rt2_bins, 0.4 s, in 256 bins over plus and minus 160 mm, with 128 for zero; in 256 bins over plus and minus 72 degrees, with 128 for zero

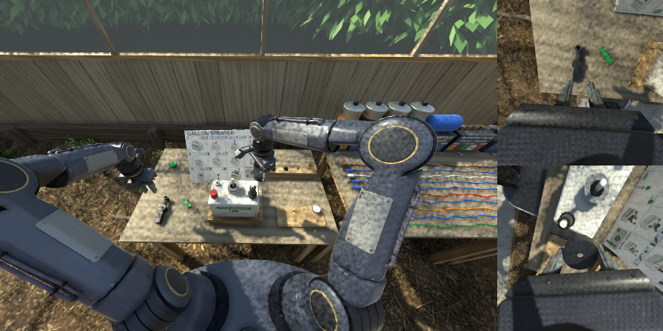R 471 -48 271, 0 -1 -100, 87 49 0, 61. L 438 423 196, 1 0 -100, 1 -100 0, 29. Base. Head 0 49. Camera 51 1 798, 66 0 -75, 0 -100 0

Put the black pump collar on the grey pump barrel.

0 111 166 143 128 128 190 137 128 128 128 128 128 128 188 128 128 128 128 128
